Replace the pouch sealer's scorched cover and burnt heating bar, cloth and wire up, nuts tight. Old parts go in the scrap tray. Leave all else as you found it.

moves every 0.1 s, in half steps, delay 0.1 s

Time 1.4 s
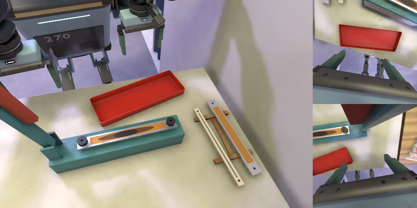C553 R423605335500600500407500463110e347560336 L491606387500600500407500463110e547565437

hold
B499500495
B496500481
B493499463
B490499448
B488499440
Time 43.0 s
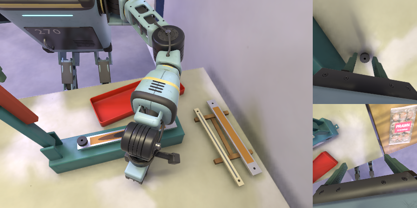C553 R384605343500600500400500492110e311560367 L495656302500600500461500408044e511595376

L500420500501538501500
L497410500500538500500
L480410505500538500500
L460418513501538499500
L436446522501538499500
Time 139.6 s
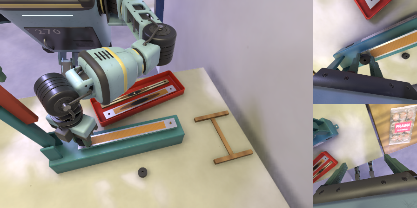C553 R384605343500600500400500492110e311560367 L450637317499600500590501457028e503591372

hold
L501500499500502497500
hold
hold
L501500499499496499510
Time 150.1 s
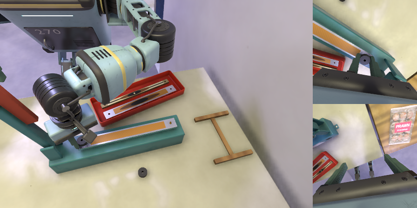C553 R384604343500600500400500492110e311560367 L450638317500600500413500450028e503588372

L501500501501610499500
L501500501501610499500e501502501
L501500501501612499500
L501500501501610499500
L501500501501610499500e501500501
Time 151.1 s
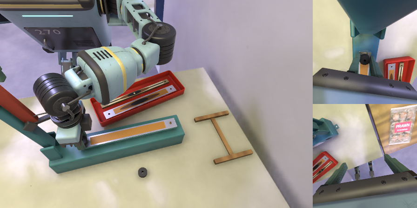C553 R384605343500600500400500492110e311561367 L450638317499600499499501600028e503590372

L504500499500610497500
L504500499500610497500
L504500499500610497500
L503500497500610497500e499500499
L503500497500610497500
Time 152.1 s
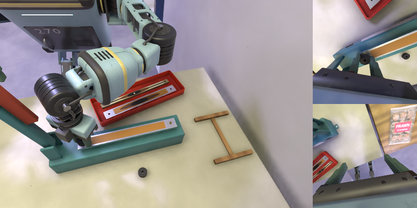C553 R384605343500600500400500492110e311560367 L450638317499600500590501457028e503590372

L500500497499514499500
L500500497499502499500
hold
L500500497499500499511
L500500497499496499500
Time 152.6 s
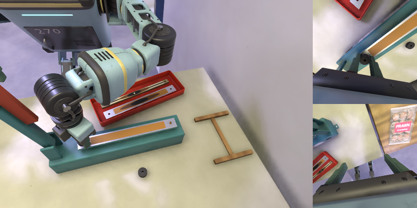C553 R384605343500600500400500492110e311560367 L450638317499600501580501440028e503591372

L499500499499488499500
L500500500499468499500
L500500500499442499500e500494500
L500500500500416500500
L500500500500400500500
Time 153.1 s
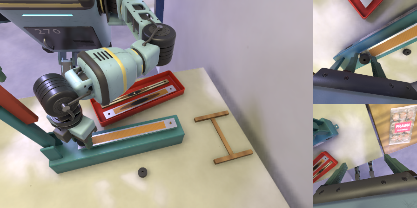C553 R384605343500600500400500492110e311560367 L450638317500600500592500462039e503590372

L500500500500392500500e501498501
L500502500500390500500
L500500500500388500500e501496501
L499500501500390500500
L500500500499390499500e501496501
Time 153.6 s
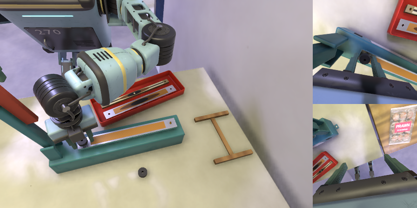C553 R384605343500600500400500492110e311561367 L450638317500600500582500557039e503590372

L500500500499390499500
L500498500500390500500e497494500
L500498500499390501500
L500502500499390501500
L501506501500390500500e503500500
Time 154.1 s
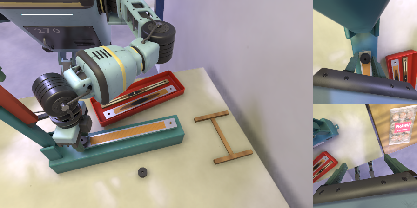C553 R384604343500600500400500492110e311559367 L450637317500600500492500600039e503589372

L500498500500390500500
L500498500500388500500
L499496499500390500500e499492501
L500502500500390500500
L500500500499390499500
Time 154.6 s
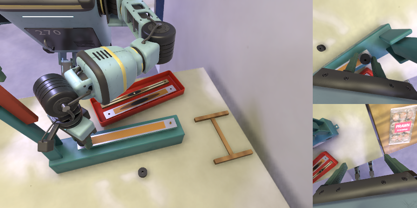C553 R384604343500600500400500492110e311561367 L450638317500600500410500543039e503589372

L501502501500390500500e500496500
L500498500499390501500
L500500500497392500500
L500502500500408500500
L500500500500428500500e500494500
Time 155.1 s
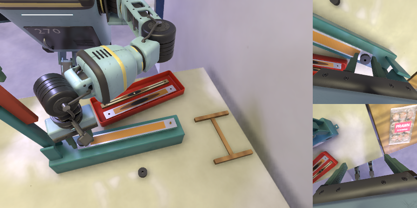C553 R384605343500600500400500492110e311560367 L450638317500600500417500445039e503588372

L500500500500460500500
hold
hold
L500500500500500500461
hold
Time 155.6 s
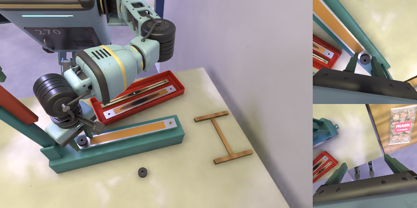C553 R384604343500600500400500492110e311561367 L450638317500600500440500420039e503587372

hold
hold
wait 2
L500500500500530500500
L500500500500562500500
L500500500500586500500
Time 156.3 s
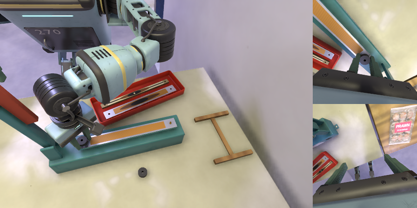C553 R384605343500600500400500492110e311561367 L450638317500600500433500426028e503588372

L501500501501602499500e501502501
L501500501501610499500
L501500501501610499500e501500501
L501500501501610499500
L501500501501610499500
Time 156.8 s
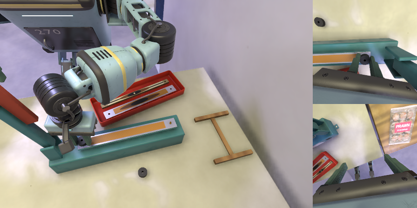C553 R384605343500600500400500492110e311561367 L450638317499600499400500510028e503589372

L501500501501610499500e496496498
L501500501501610499500
L503500500501610499500
L503500500501610499500
L503500500500610497500e497496497
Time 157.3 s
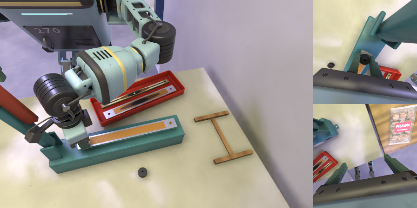C553 R383605343500600500400500492110e311560367 L450638317499600500458500591028e503589372

L503500500500610497500
L503500500500610497500
L503500500500610497500
L504500499500610497500e500500500
L503500497500610497500
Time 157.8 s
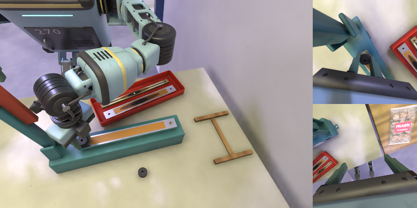C553 R383604343500600500400500492110e311560367 L450638317499600500558501582027e503590372

L503500497500610497500e496494498
L503500497500610497500
L501500499501612499500
L501500501501610499500
L501500501500596500500
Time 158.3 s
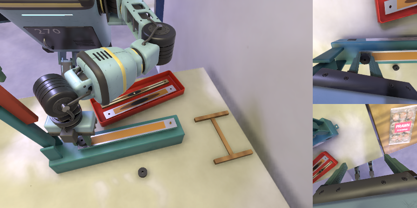C553 R383605343500600500400500492110e311560367 L450638317500600500600500492026e503590372

L501500501500576500500e499496499
L503500500500546500500
hold
hold
hold
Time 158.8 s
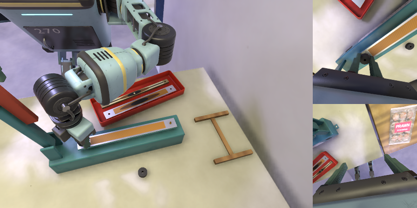C553 R383605343500600500400500492110e311560367 L450638317499600500582500443026e503590372

L503500500501502499512
L503500500501496499500
L503500500500472500500
L499500501500444500500
L499500501499418499500e499496499
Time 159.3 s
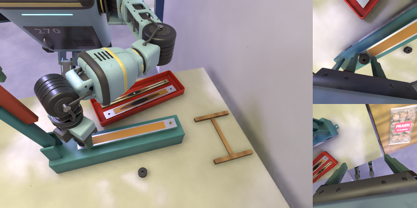C553 R384605343500600500400500492110e311560367 L451638317500600500590500455038e503591372

L499500499499400499500
L500500500500392500500e500496500
L500500500500390500500
L500500500500390500500
L500500500499390501500e499494499
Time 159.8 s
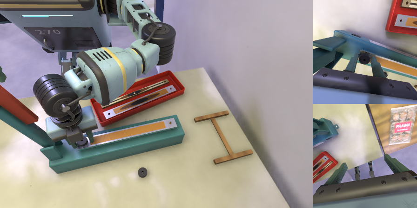C553 R384605343500600500400500492110e311561367 L450638317500600500588500548038e503590372

L500500500497390500500
L500500500499388499500
L499502501500388500500
L500500500500390500500e501496501
L500500500500390500500
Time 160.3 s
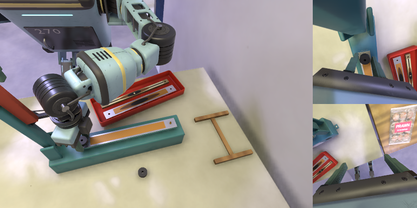C553 R384605343500600500400500492110e311560367 L450638317500600500503500600038e503590372

L500500500499390501500
L500500500499390501500e500492500
L500500500500390500500
L500498500500390500500
L500502500500388500500
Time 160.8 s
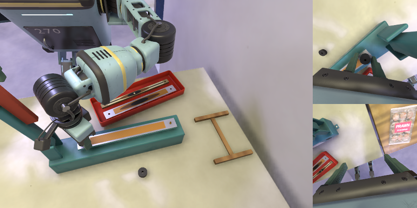C553 R384604343500600500400500492110e311560367 L450638317500600500415500553038e503588372

L500500500499388499500e501494501
L500500500499390499500
L500498500499390501500
L500500500499394501500e500494500
L500502500500408500500
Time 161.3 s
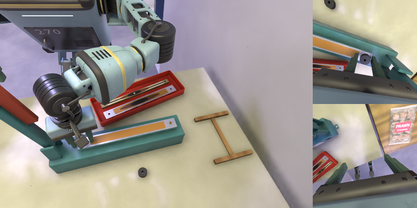C553 R384604343500600500400500492110e311560367 L450638317500600500412500453038e503588372

L500498500500428500500
L500502500500460500500
hold
L500500500
L500498500500500500462
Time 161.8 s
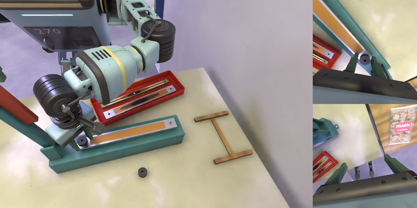C553 R384605343500600500400500492110e311560367 L450638317500600500440500420038e503588372

hold
L500500500
hold
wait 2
L500500500500532500500
L500500500500564500500
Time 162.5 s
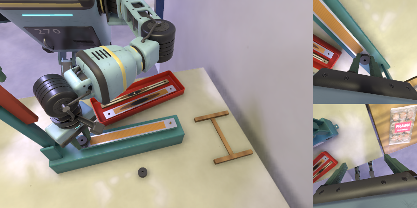C553 R384605343500600500400500492110e311560367 L450638317500600500440500420026e503588372

L500500500500582500500e499496499
L500500500500580500500
L501500501500552500500
L501500501500524500500
hold
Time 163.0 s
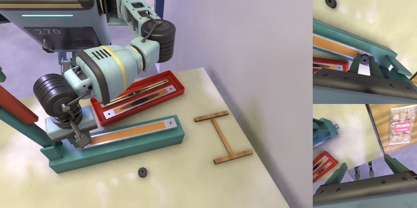C553 R383605343500600500400500492110e311560367 L450638317500600500408500461026e503588372

hold
L501500501501510499520
hold
hold
L500500500500504500500
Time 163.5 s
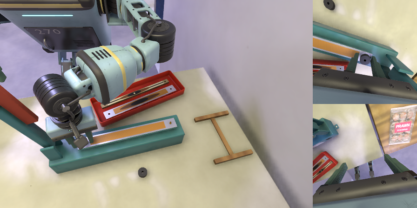C553 R384605343500600500400500492110e311560367 L450638317500600500406500465044e503588372

hold
hold
L500490500500510500500
L504480499500520500500
L523474492500530500500
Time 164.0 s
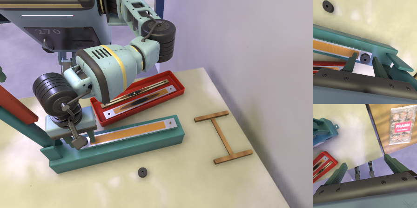C553 R384605343500600500400500492110e311560367 L450636317500600500404500471046e503588372

L547476483500536500500
L574484474500538500500
L594494469500538500500
L600502466501538499500
L599502465501538499500e515498507
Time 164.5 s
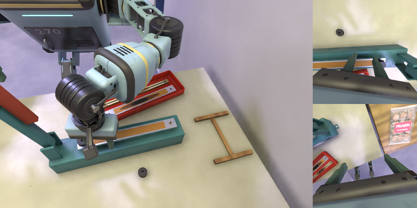C553 R384605343500600500400500492110e311560367 L468632311500600500400500505046e508587375

L597500466500538500500e514496509
L596506467500538500500e507498504
L579534472500538500500e501516499
L556566480500540497500e501534499
L530576491500540497500e504536502
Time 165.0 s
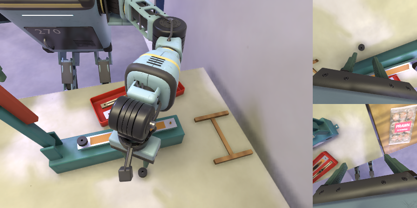C553 R384605343500600500400500492110e311560367 L492638302499600500408499540046e511588376

L510570496500538500500e501532501
L500554500500532500500
L499534501500524500500
L499516501500514500500
hold
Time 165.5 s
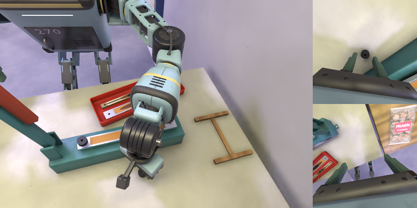C553 R384605343500600500400500492110e311560367 L495652302500600501424500565046e511596376

hold
hold
hold
L500508500500512500500
L499516499500526500497
L499524499500530500500
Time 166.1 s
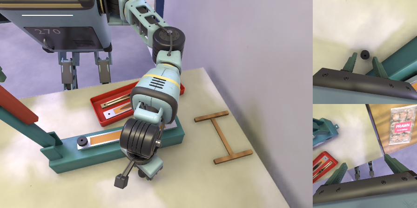C553 R384605343500600500400500492110e311560367 L495653302500600500429500570045e511596376

L500526500500530500500
L500524503500530500500
L500518500500528500500
L500510500500518500500
hold
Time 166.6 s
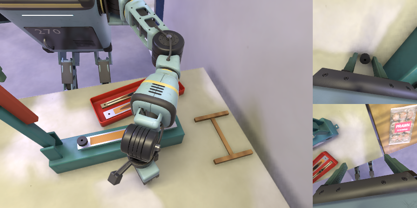C553 R384605343500600500400500492110e311560367 L495659301500600500450500587043e511599376

L500500500
L500500500500500500460
L500500500500500500460
L500500500500500500460
hold
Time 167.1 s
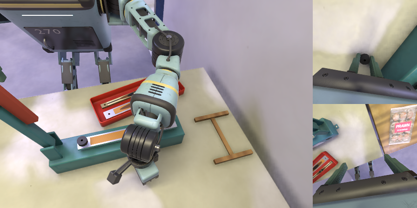C553 R384605343500600500400500492110e311560367 L494659301500600500451500587026e511600376

hold
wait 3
L500488500500506500500
L500474500500514500500
L500452500500522500500
L500430500500526500500e503462500
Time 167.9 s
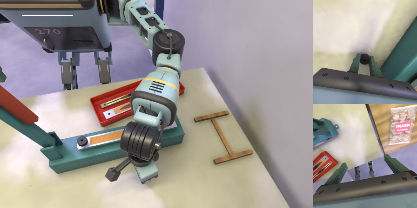C553 R384605343500600500400500492110e311560367 L494655302500600500458500591026e511599376

L500410500500528500500e499450496
L503400503503528500500
L514404520503528500500
L526416542500526500500
L541444563500526500500
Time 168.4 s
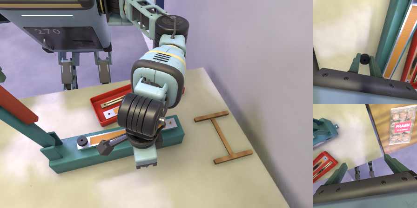C553 R383605343500600500400500492110e311560367 L496631305500600500483500599026e512587377

L550472579501528501500e580490567
L554490586501528501500e580498576
L554498589501528501500e573506580
L549500581501528501500e559508571
L542502568503526500500e545510562
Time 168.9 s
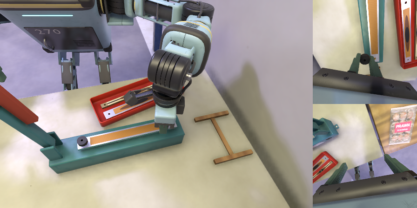C553 R384605343500600500400500492110e311560367 L510625327500600499509501600026e533585396

L530500546503522500500e528506545
L518502527501518501500e516504526
L507500513500510500500e508500514
hold
hold
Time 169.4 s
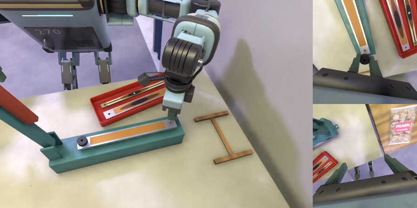C553 R384604343500600500400500492110e311560367 L516625336500600500525500597026e540586407

hold
hold
L500508500
L500518500
L500528500
L500534500
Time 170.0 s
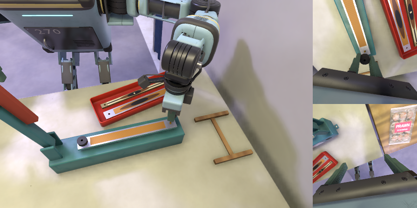C553 R384605343500600500400500492110e311560367 L516628336500600500525500597026e540587407

L500536500
L499530499
L499522501
L499514501500504500500
L500510500500514500500
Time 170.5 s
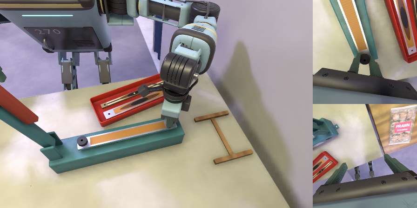C553 R384605343500600500400500492110e311560367 L515635336500600500525500597026e541590407

L500508500500526500500
L500506500500534500500
L500504500500536500500
L500502500503544500500e499496499
L500504500501556501500
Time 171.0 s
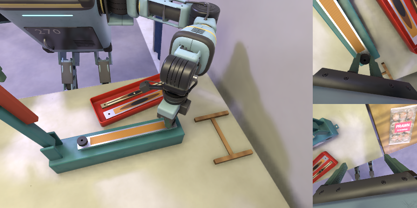C553 R384605343500600500400500492110e311560367 L516637336500600500551500586026e541591408

L500504500501578501500
L500504500503598500500
L500504500503608500500e500498500
L500504500503608500500
L500504500503588500500
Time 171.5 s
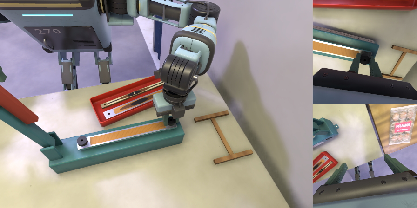C553 R384605343500600500400500492110e311560367 L516637336500600499598500519026e541591408

L500504500503562500500
L500504500503534500500
hold
L500502500501502499500
hold
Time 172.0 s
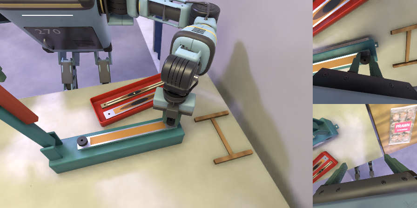C553 R384605343500600500400500492110e311560367 L516637336500600499598500480026e541591408

hold
L500504500501496499512
L500504500501490499500
L500500500500474500500
L500498500500454500500e500494500
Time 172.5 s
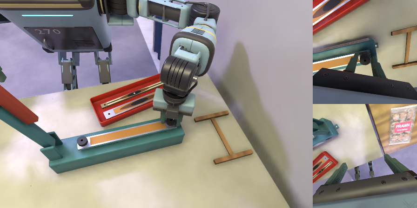C553 R384605343500600500400500492110e311560367 L516638336500600500599500485038e541591408

L500500500500426500500
L499498499500404500500
L500500500500392500500e500496500
L500500500499390499500
L500500500499390499500
